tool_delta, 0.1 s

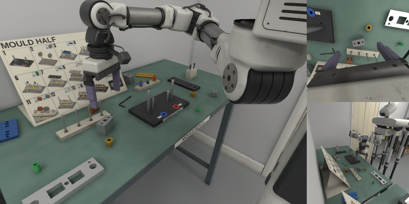R -135 273 497, 1 100 0, -37 0 -93, 110. Base. Camera 418, 2 51 86, 100 -4 0

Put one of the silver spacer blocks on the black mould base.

R498500504 B500500500
